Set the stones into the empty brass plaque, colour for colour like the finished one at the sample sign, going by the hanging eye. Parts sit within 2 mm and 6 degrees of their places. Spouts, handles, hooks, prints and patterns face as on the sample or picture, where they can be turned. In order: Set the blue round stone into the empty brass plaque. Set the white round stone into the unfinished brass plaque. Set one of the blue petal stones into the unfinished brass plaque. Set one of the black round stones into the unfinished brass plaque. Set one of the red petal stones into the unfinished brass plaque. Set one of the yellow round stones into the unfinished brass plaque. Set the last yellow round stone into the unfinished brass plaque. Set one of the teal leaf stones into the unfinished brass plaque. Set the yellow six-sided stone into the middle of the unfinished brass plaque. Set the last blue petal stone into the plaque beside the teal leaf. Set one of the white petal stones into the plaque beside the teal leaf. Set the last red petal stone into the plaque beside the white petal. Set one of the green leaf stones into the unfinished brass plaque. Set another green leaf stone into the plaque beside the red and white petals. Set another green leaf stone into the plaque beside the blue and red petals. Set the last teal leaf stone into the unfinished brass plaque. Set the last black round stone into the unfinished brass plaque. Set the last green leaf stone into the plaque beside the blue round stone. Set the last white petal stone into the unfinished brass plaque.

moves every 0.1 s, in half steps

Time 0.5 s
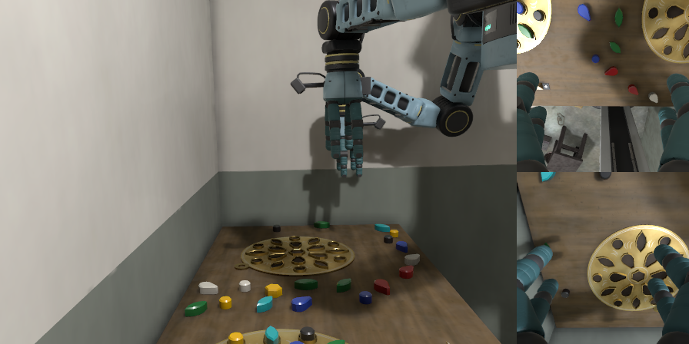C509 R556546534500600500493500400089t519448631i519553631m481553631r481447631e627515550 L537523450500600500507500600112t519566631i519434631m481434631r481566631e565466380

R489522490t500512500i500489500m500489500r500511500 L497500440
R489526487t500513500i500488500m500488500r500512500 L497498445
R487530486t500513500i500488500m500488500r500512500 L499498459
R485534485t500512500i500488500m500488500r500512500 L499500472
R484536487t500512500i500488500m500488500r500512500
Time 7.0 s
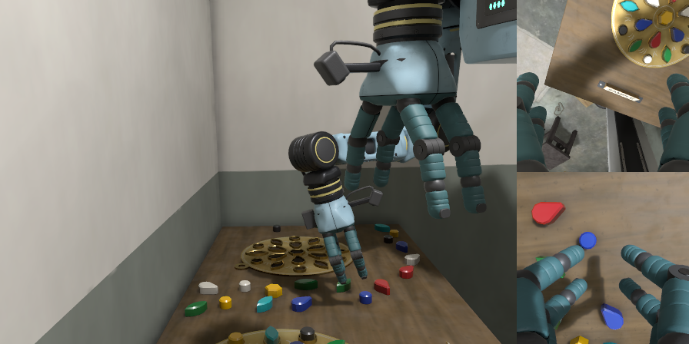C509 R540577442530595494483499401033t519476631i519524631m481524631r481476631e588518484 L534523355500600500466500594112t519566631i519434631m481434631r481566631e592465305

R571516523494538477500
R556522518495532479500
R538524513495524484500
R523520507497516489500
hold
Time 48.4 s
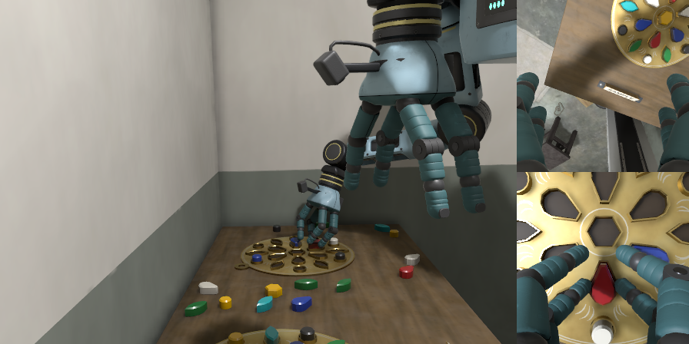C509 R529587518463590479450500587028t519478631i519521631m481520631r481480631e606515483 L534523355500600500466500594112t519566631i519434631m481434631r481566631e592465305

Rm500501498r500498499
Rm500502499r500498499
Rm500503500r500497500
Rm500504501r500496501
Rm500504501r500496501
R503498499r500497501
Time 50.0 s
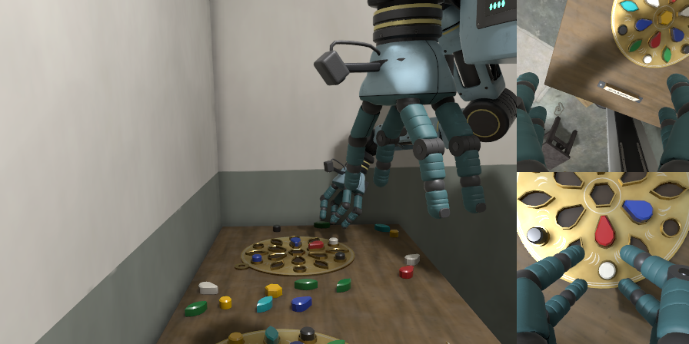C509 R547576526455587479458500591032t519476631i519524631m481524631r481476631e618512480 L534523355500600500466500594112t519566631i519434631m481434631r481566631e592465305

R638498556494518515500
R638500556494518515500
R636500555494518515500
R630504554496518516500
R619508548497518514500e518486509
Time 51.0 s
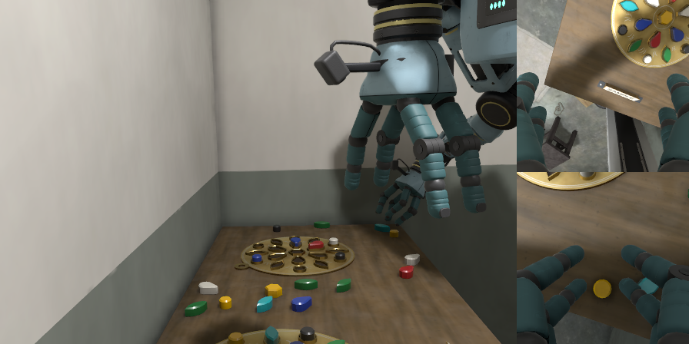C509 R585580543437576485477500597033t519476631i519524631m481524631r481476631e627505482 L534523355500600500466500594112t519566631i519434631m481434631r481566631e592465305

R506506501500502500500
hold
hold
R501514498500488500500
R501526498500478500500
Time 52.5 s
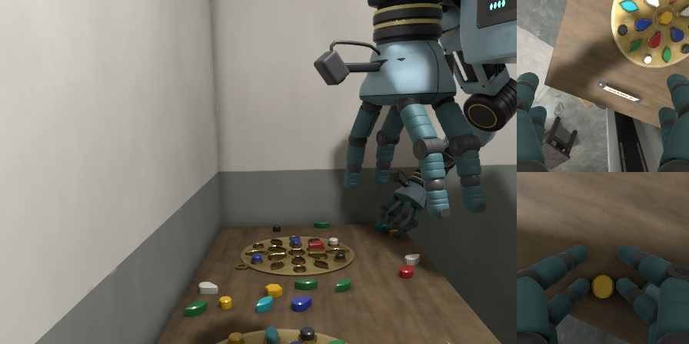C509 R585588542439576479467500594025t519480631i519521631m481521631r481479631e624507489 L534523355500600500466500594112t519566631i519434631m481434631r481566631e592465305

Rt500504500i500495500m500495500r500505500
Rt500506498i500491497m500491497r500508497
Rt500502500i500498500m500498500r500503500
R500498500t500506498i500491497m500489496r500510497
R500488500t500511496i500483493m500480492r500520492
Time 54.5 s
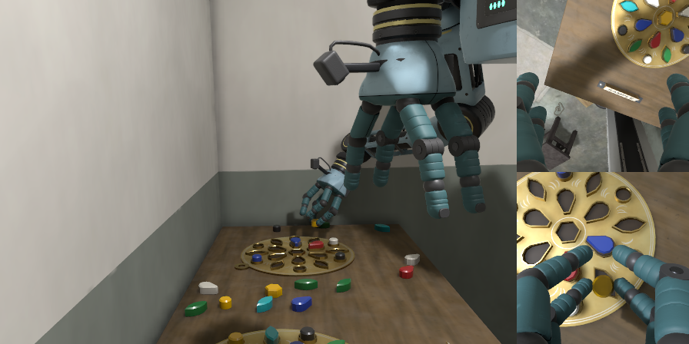C509 R529576532441577475462501592017t519483631i519516631m481518631r481482632e609514488 L534523355500600500466500594112t519566631i519434631m481434631r481566631e592465305

R362496480500496500500
R362498480502496501500r500505498
R368502481502496501500
R379510482m500495498
R398518483502496501500
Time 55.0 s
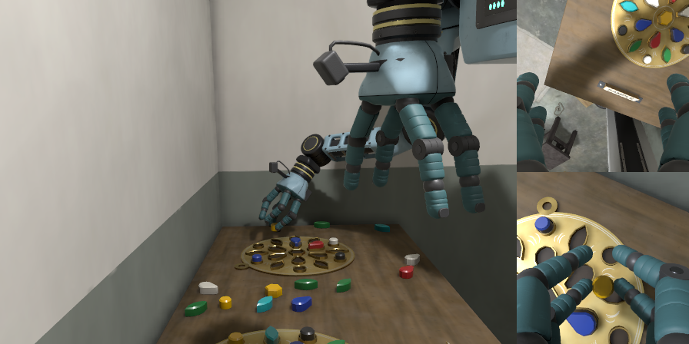C509 R502577528441577474460500591017t519483631i519516631m481518631r481482631e592516493 L534523355500600500466500594112t519566631i519434631m481434631r481566631e592465305

R421524486m500494498
R448524491m500494499r500505498
R471520494r500506498
R488512498
hold
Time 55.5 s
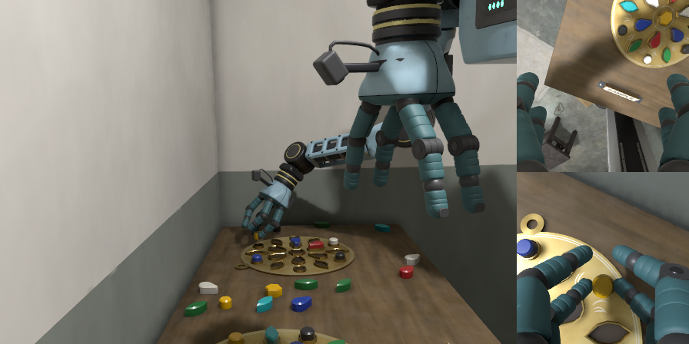C509 R493581527442577473458500591017t519483631i519516631m481518631r481482631e582515495 L534523355500600500466500594112t519566631i519434631m481434631r481566631e592465305

hold
Rm500493498
hold
Rr500507498
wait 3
R504498497m500493497
hold
hold
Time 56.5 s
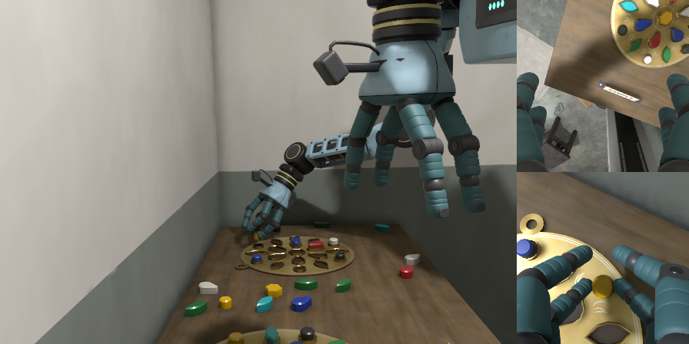C509 R493581526442577473458500591017t519483631i519516631m481517631r481482631e582515494 L534523355500600500466500594112t519566631i519434631m481434631r481566631e592465305

Rr500508498
Rm500492498
hold
Rr500508498
R502502501
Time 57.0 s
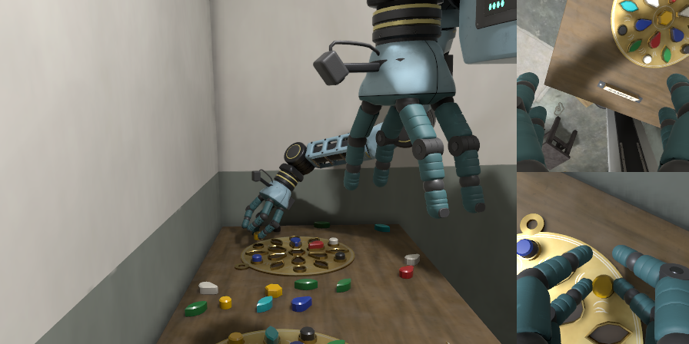C509 R493581526442577473458500591017t519483631i519516631m481517631r481483631e582515494 L534523355500600500466500594112t519566631i519434631m481434631r481566631e592465305

R500510500499498502500
R500516500
R500522500
R502520501r500509497
R503518499
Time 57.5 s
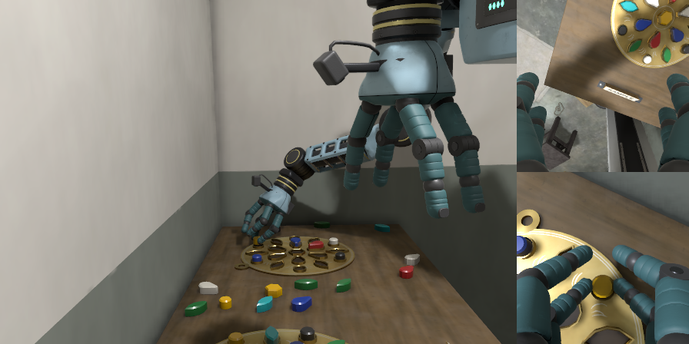C509 R493585527441576472458500591017t519483631i519516631m481517631r481483631e580515495 L534523355500600500466500594112t519566631i519434631m481434631r481566631e592465305

R503512499t500492500i500508500m500500498r500500498
Rm500501498r500499498
Rm500502498r500498498
Rm500503499r500497499
Rm500504500r500496500
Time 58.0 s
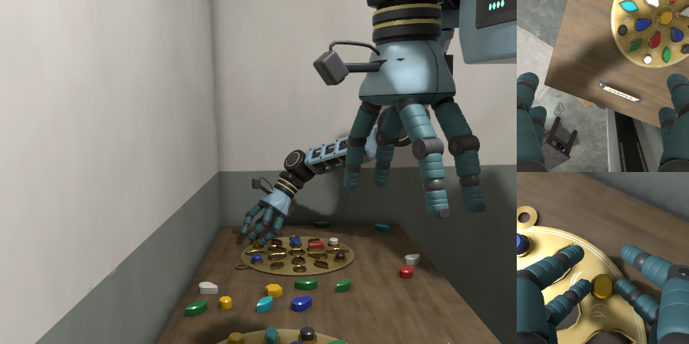C509 R493586527441576473458500591033t519475631i519524631m481520629r481480630e579515495 L534523355500600500466500594112t519566631i519434631m481434631r481566631e592465305

Rm500504501r500496501
Rr500496501
R503496499m500502501
R503488499
R503478499
R501466494501498498500
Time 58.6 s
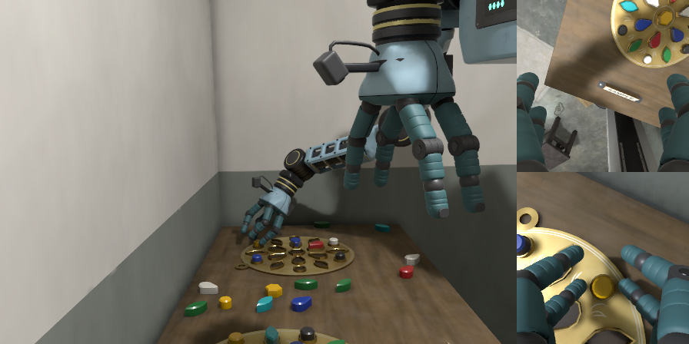C509 R493585527441576473458500591033t519475631i519524631m481524631r481476631e580515495 L534523355500600500466500594112t519566631i519434631m481434631r481566631e592465305

R499454484
R493450461502496496500
R488452433503494495500
R482464405502492492500
R477478380503490490500
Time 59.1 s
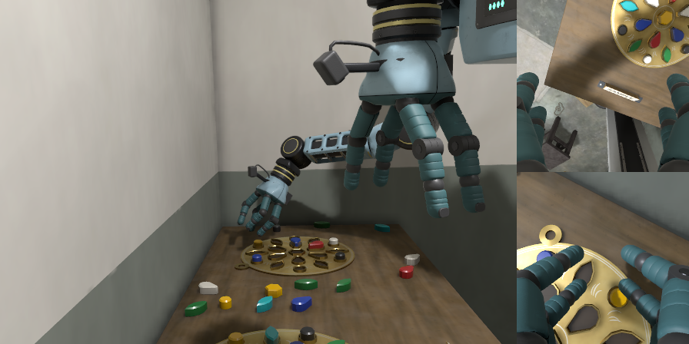C509 R492577518445579472455500589033t519475631i519524631m481524631r481476631e584516491 L534523355500600500466500594112t519566631i519434631m481434631r481566631e592465305

R473488365503490490500
R473494357505490491500
R471496356505490491500e491508435
R471498356505488491500e485506434
R471498356505488491500
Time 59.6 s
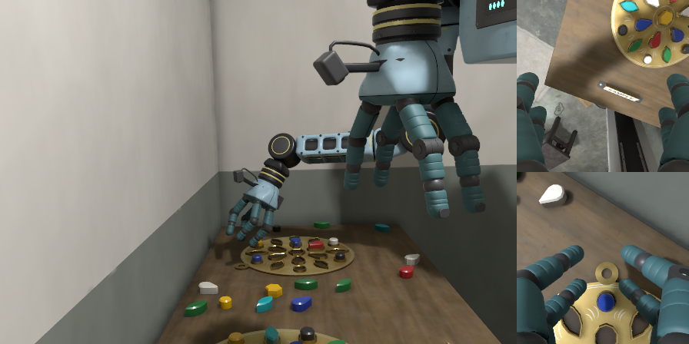C509 R487576491452583472449500586033t519475631i519524631m481524631r481476631e584519479 L534523355500600500466500594112t519566631i519434631m481434631r481566631e592465305

R472498355505488491500
R472498355506488489500
R473498356507490490500
R473500360507490490500
R475502365506490492500
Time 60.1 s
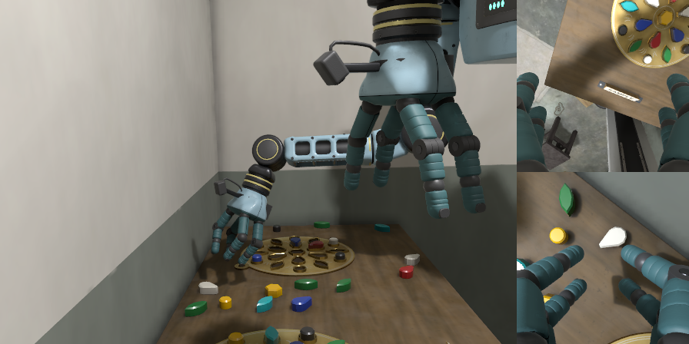C509 R482576463460587472443500582033t519475631i519524631m481524631r481476631e579518467 L534523355500600500466500594112t519566631i519434631m481434631r481566631e592465305

R478510382506488492500
R483520403505490491500
R488524431504492493500
R493522456503494495500
R499516477
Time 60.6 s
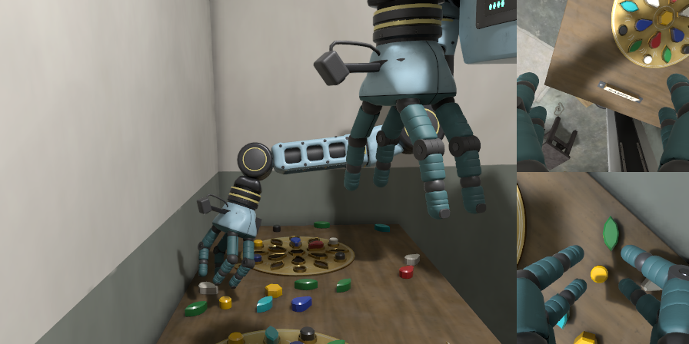C509 R478580444466590473438500579033t519475631i519524631m481524631r481476631e572516461 L534523355500600500466500594112t519566631i519434631m481434631r481566631e592465305

hold
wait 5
R501500503
hold
hold
hold
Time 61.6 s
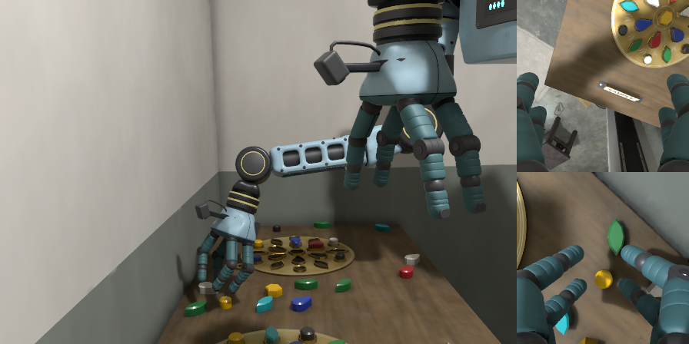C509 R478581443467591473437500578033t519475631i519524631m481524631r481476631e572516460 L534523355500600500466500594112t519566631i519434631m481434631r481566631e592465305

R499512502500508500500
R497526501500516500500
R497536501
R499536502
R500528500
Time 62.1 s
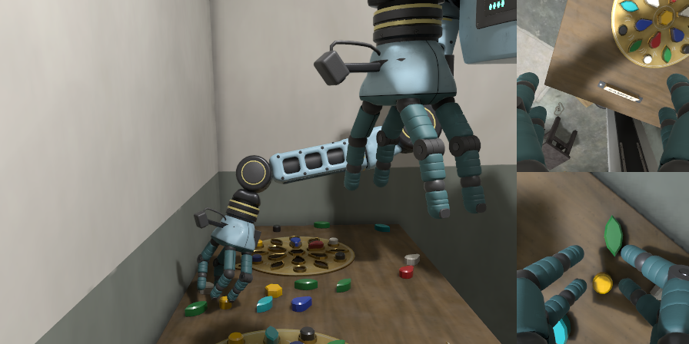C509 R478586443466591475443501582033t519475631i519524631m481524631r481476631e570515460 L534523355500600500466500594112t519566631i519434631m481434631r481566631e592465305

R502520501
R502512501
hold
hold
Rt500505500i500495500m500496500r500504500
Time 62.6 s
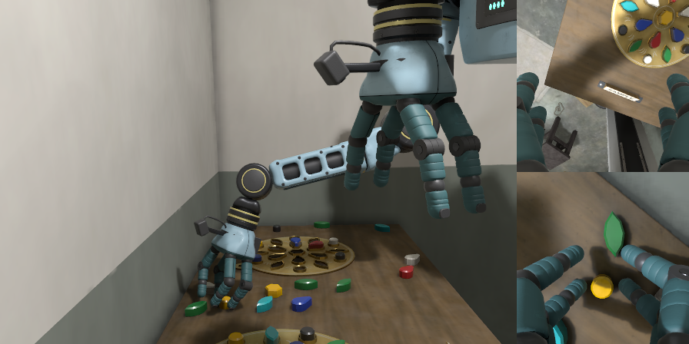C509 R477588443465591476443500582033t519475631i519524631m481524631r481476631e570515460 L534523355500600500466500594112t519566631i519434631m481434631r481566631e592465305

hold
Rt500505500i500495500m500496500
Rt500504500i500495500m500496500r500504500
Rt500503500i500497500m500496500
Rt500501500i500499500m500499500r500501500
Rt500505498i500493498m500494498r500506498
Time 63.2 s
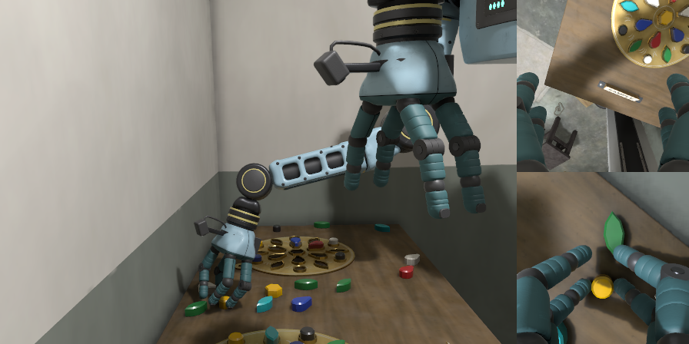C509 R477588443465591476443500582019t519483631i519517631m481518631r481481631e570515460 L534523355500600500466500594112t519566631i519434631m481434631r481566631e592465305

Rt500509497i500486495m500487495r500513496
R502496501t500511496i500483493m500482493r500517494
R502486501t500507497i500489495m500485494r500515494
R504474502t500493503i500510504m500500501r500501501
R509460509
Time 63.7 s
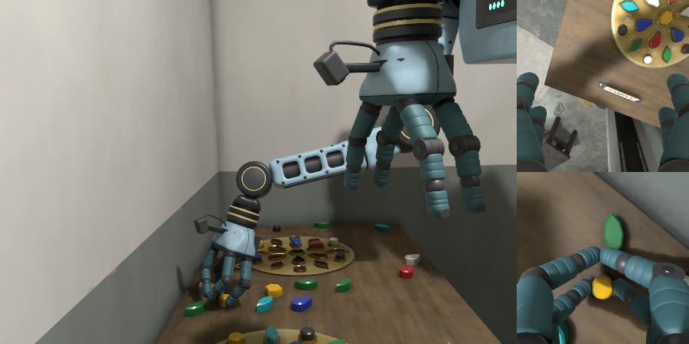C509 R477587443465591476443500582000t519490628i519506627m481517630r481482630e570515460 L534523355500600500466500594112t519566631i519434631m481434631r481566631e592465305

R518450518500502500500i500511504m500500501
R536446535t500497501
R554450553m500498500r500503500
R571462571500502500500
R583474583m500497500
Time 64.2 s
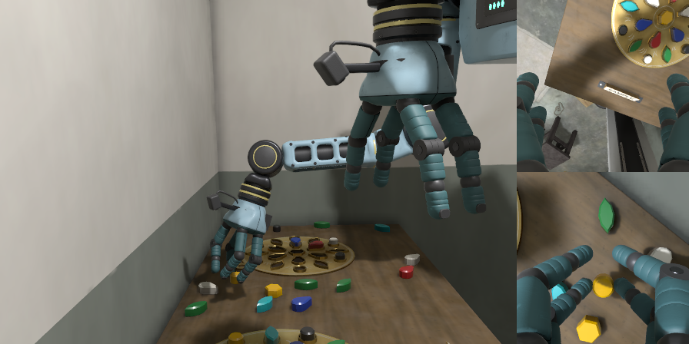C509 R484578450465591476444500583017t519483631i519517631m481519632r481482632e580517461 L534523355500600500466500594112t519566631i519434631m481434631r481566631e592465305

R590486592500502500500m500497499
R593492595500502500500m500496499r500503499
R594498596
R594500596500502500500r500504499
R592506593
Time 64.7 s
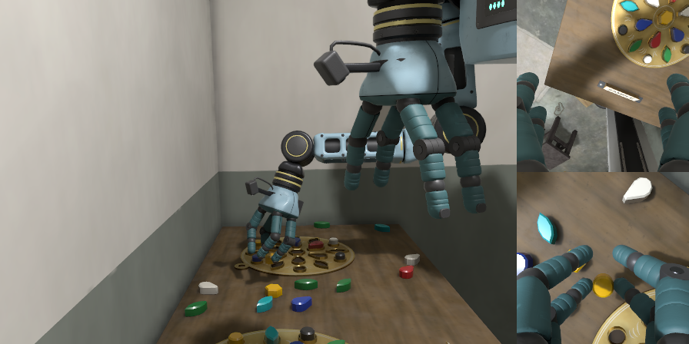C509 R501576468464590476445500583017t519483631i519517631m481518632r481482632e596518467 L534523355500600500466500594112t519566631i519434631m481434631r481566631e592465305

R584514586500502500500m500496498r500504498
R571522573m500495498
R555528555501502498500r500504498
R537526537
R524522524r500505499
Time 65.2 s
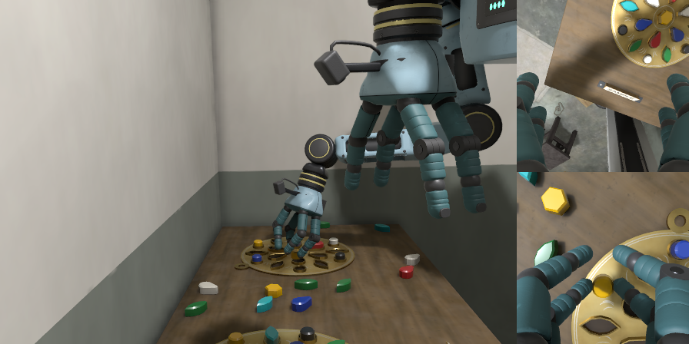C509 R514580482464590477446500584017t519483631i519517631m481518631r481482631e606517472 L534523355500600500466500594112t519566631i519434631m481434631r481566631e592465305

R512514511500502500500m500495498
hold
hold
Rr500506498
hold
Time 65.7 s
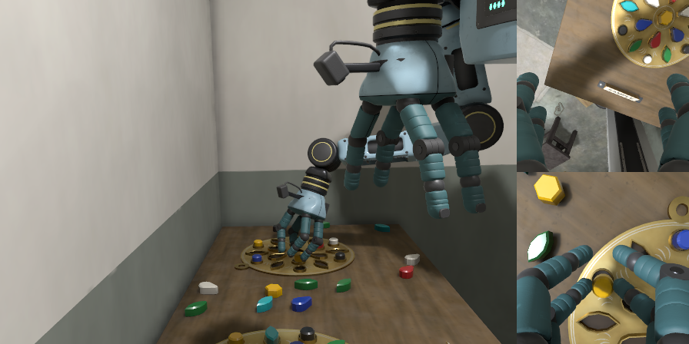C509 R516582484464590477447500585017t519483631i519517631m481517631r481482632e606516473 L534523355500600500466500594112t519566631i519434631m481434631r481566631e592465305

Rm500495499
R502500501r500506498
R503508499m500494498
R503516499r500506498
R503522499
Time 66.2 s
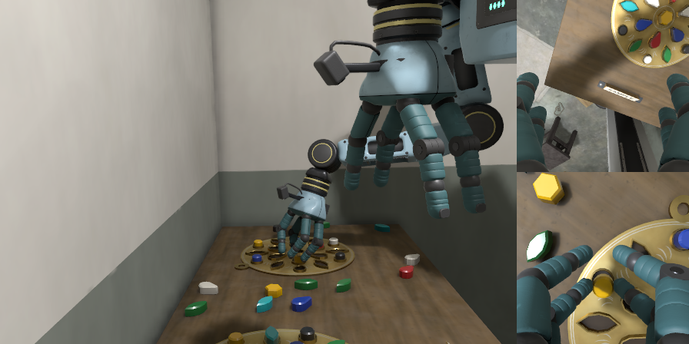C509 R516583483464590477447500585017t519483631i519517631m481518631r481483631e606516473 L534523355500600500466500594112t519566631i519434631m481434631r481566631e592465305

R503524499r500507498
R502520501m500493498
R502516501t500494500i500506500m500499499r500501498
Rt500492500i500508500m500502499r500498498
Rm500504499r500497498
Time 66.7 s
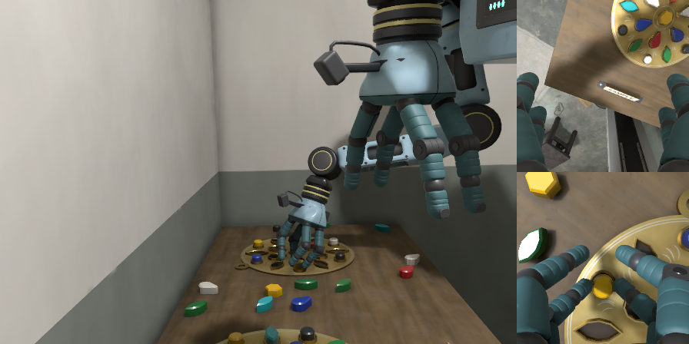C509 R516587483464590477447500585026t519479631i519521631m481518631r481481630e605517473 L534523355500600500466500594112t519566631i519434631m481434631r481566631e592465305

Rm500504499r500496499
Rm500504500r500496501
Rm500503501r500496502
hold
R501498498m500502501
R501494498
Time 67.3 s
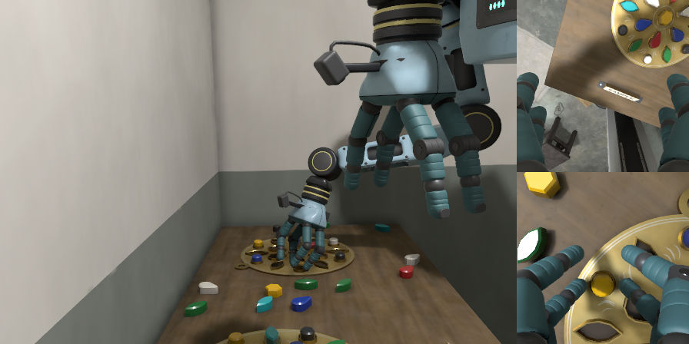C509 R516587483464591477447500585033t519475631i519525631m481524631r481476631e605517473 L534523355500600500466500594112t519566631i519434631m481434631r481566631e592465305

R500484500
R501474498
R497460492500498500500
R493450478500496500500t500502500i500499500m500498500r500502500
R480450456500494500500t500501500m500499500r500501500
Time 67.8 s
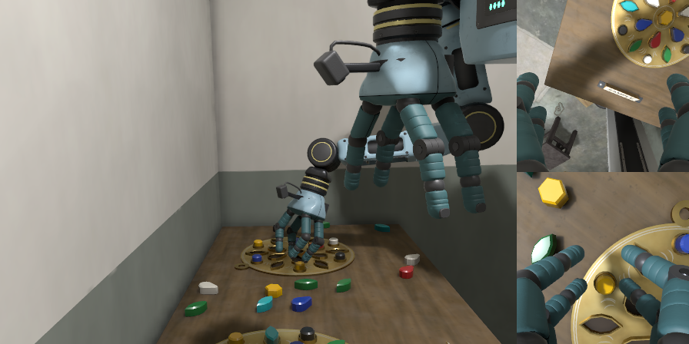C509 R515581481464591477446500584032t519476631i519524631m481524631r481476631e606516472 L534523355500600500466500594112t519566631i519434631m481434631r481566631e592465305

R468456432500494500500e489502499
R456470407500492500500e476506494
R448484392500492500500
R444492381499490502500e455508483
R444498378499490502500e449508485
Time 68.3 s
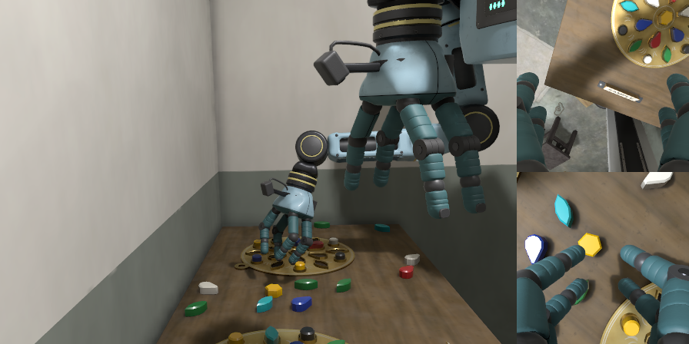C509 R506576462466591475441500581031t519477631i519524631m481523631r481477631e602517470 L534523355500600500466500594112t519566631i519434631m481434631r481566631e592465305

R448502383499490502500e447506484
R452506392500490500500
R461514410500490500500
R468522427500492500500
R480524451497494501500
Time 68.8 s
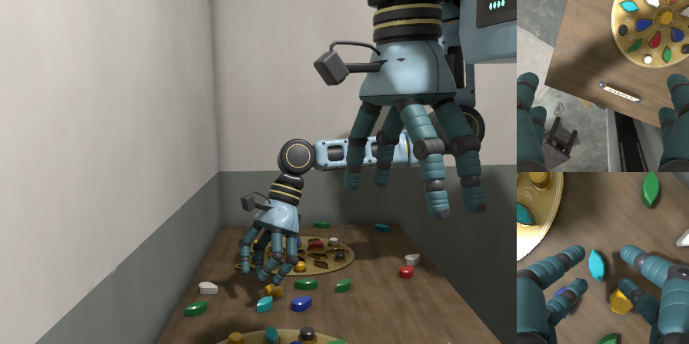C509 R498579443468591474436500577031t519477631i519524631m481523631r481477631e592518465 L534523355500600500466500594112t519566631i519434631m481434631r481566631e592465305

R488520471497496501500
hold
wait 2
R502500501
hold
hold
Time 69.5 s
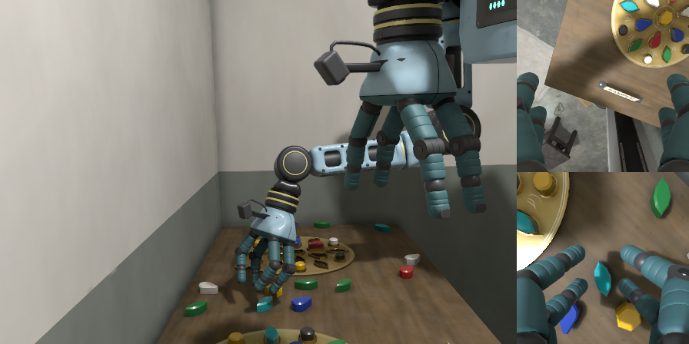C509 R497581440468590472435500576031t519477631i519524631m481523631r481477631e590518464 L534523355500600500466500594112t519566631i519434631m481434631r481566631e592465305

R501514498500498500500
R499526497
R499536497
R498536499500498500500
R500530500
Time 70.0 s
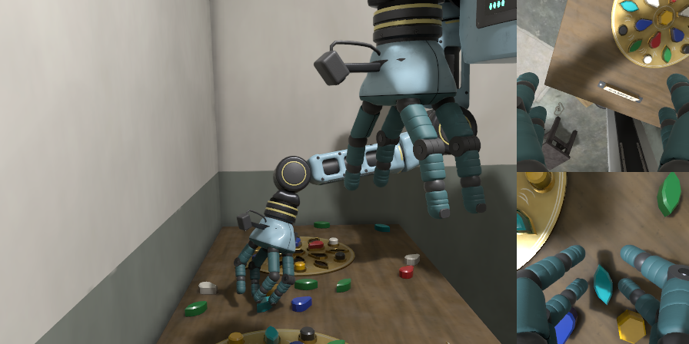C509 R496586440468591472435501576031t519477631i519524631m481523631r481477631e588518464 L534523355500600500466500594112t519566631i519434631m481434631r481566631e592465305

R502522501
hold
hold
hold
Rt500505500i500495500m500495500r500506500
hold
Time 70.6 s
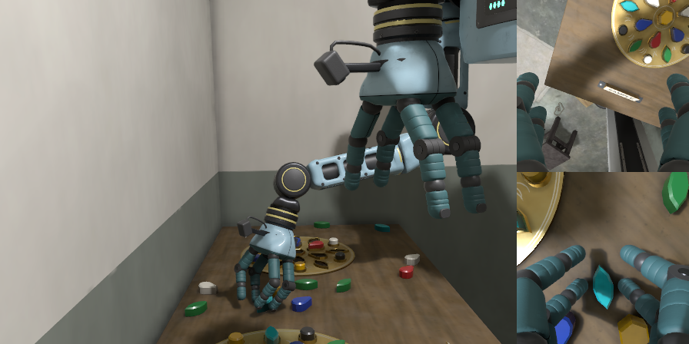C509 R496588440468591472434501575029t519478631i519523631m481523631r481478631e587518465 L534523355500600500466500594112t519566631i519434631m481434631r481566631e592465305

Rt500506500i500495500m500495500r500506500
Rt500504500i500495500m500495500r500504500
Rt500506498i500492497m500491497r500509497
Rt500512495i500482493m500481492r500519492
R502498501t500500501i500500501m500498500r500501500
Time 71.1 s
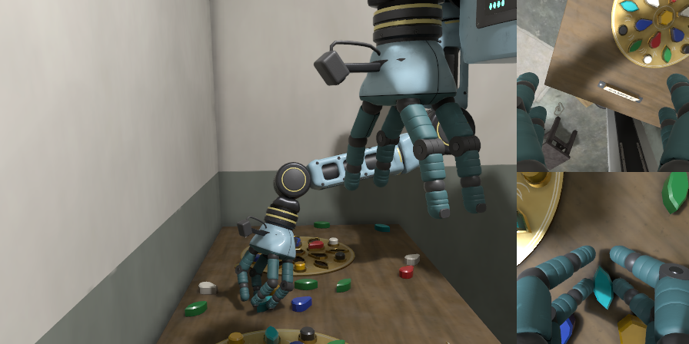C509 R496588440468591472434501575007t519488629i519511629m481516631r481484631e587518465 L534523355500600500466500594112t519566631i519434631m481434631r481566631e592465305

R502488501t500496502
R504476502
R506460505500494500500
R513450514500488500500r500502499
R523446530500478500500m500497499r500503499
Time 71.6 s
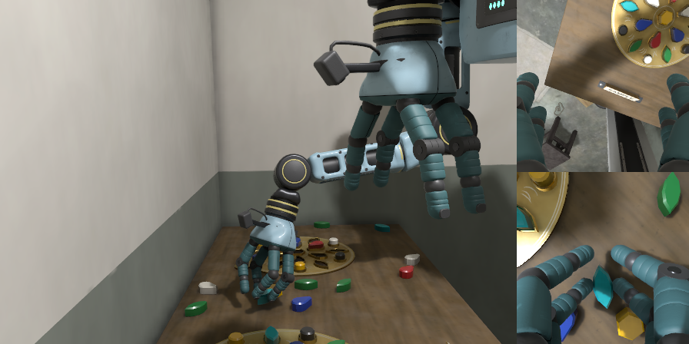C509 R497584440469590471433500574015t519484631i519515631m481517632r481483632e589518465 L534523355500600500466500594112t519566631i519434631m481434631r481566631e592465305

R534450547500468500500
R548462563500458500500r500503499
R557472572500452500500m500496499
R561484579500448500500r500504499
R561490581500446500500
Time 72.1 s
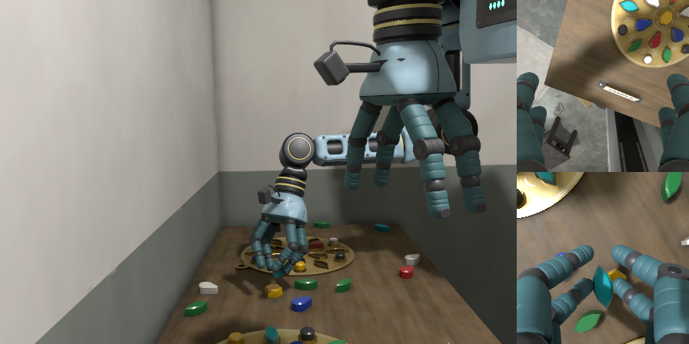C509 R505576452477591464416500554015t519484631i519516631m481517632r481483631e594518477 L534523355500600500466500594112t519566631i519434631m481434631r481566631e592465305

R562496584500446500500
R564498585500446500500m500496499
R564500585500446500500r500505499
R564500585498446499500m500495499
R564500585498448499500
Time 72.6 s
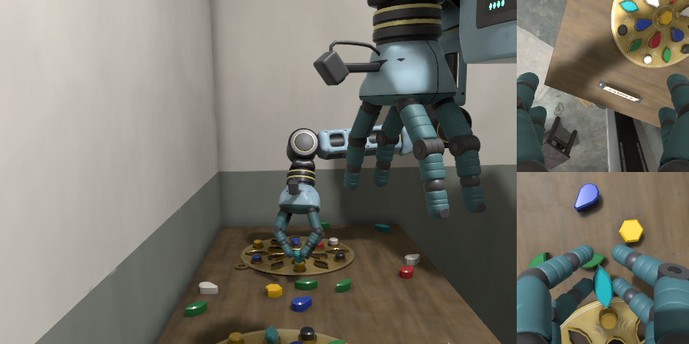C509 R517576468491591459402499521015t519484631i519516631m481517632r481483632e598515493 L534523355500600500466500594112t519566631i519434631m481434631r481566631e592465305

R564500585500448500500m500495498r500505498
R562506580500448500500
R558514575500448500500m500495498
R548522563501450498500m500494498
R538526549501456498500r500506498
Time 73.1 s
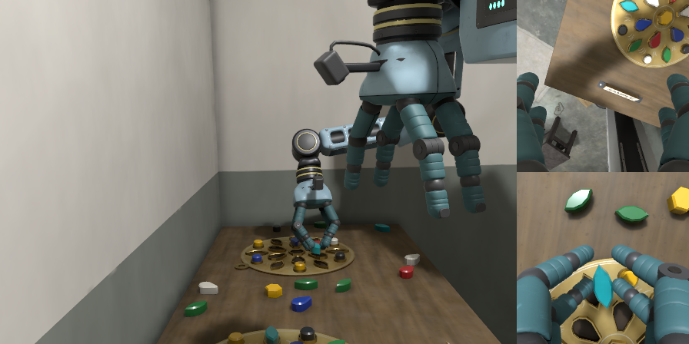C509 R529578483506590458401499486015t519484631i519516631m481517631r481483631e600510505 L534523355500600500466500594112t519566631i519434631m481434631r481566631e592465305

R525526533500466500500
R517522520500478500500
R511512510500488500500
hold
Rm500493498
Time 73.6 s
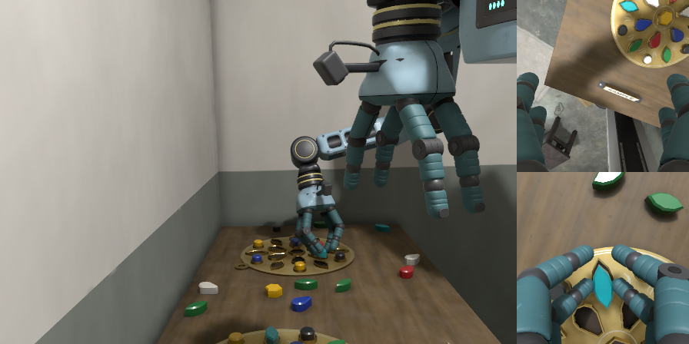C509 R532582488513590459405500470015t519484631i519516631m481517631r481483631e598508508 L534523355500600500466500594112t519566631i519434631m481434631r481566631e592465305

hold
Rr500507498
hold
Rm500493497
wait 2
R502500496
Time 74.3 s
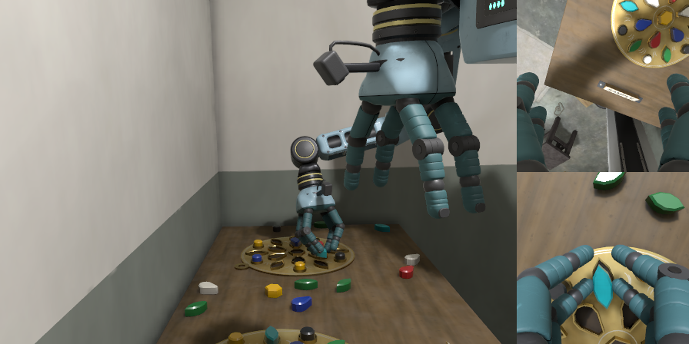C509 R532582488513590459405500470015t519484631i519516631m481516631r481483631e598508508 L534523355500600500466500594112t519566631i519434631m481434631r481566631e592465305

Rm500493498
Rr500508497
Rm500492498
R502498501
hold
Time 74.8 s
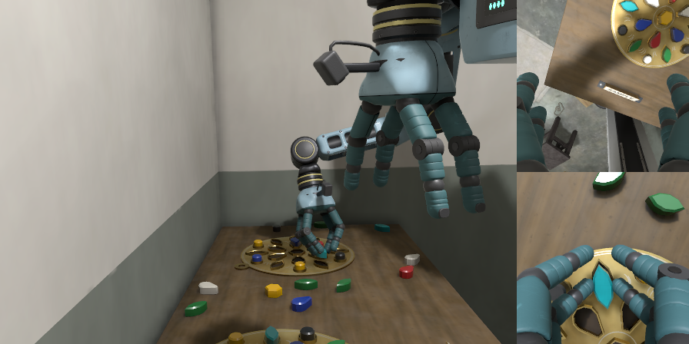C509 R532582488513590459405500470015t519484631i519516631m481516631r481484631e598509508 L534523355500600500466500594112t519566631i519434631m481434631r481566631e592465305

hold
R503506499
R503516499r500508497
R503522499
R503524499m500491497
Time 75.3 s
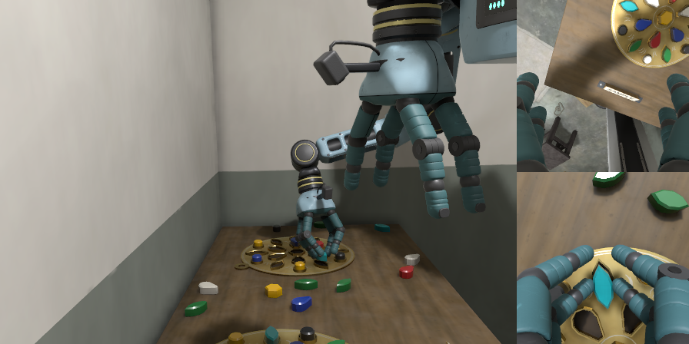C509 R533584488513590459405500470015t519484631i519516631m481516631r481484631e598509508 L534523355500600500466500594112t519566631i519434631m481434631r481566631e592465305

R502520501
R500516500t500494500i500506500m500497498r500503498
Rt500492500i500508500m500500498r500499498
Rm500501498r500498499
Rm500502498r500498499
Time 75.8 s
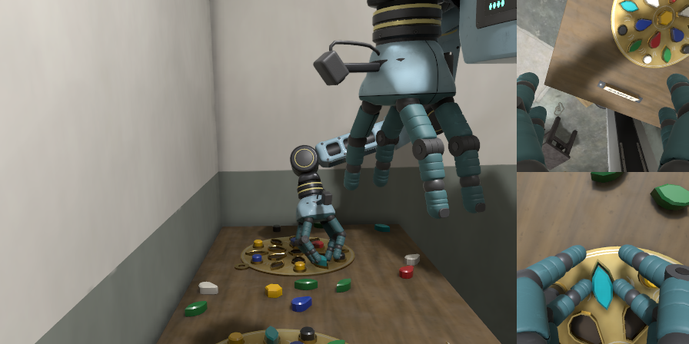C509 R532587488513590459405500470030t519477631i519523631m481518630r481482630e597509507 L534523355500600500466500594112t519566631i519434631m481434631r481566631e592465305

Rm500503499r500497500
Rm500504501r500496501
Rm500504502r500496501
R503498499m500504502
R503494499
R503484499
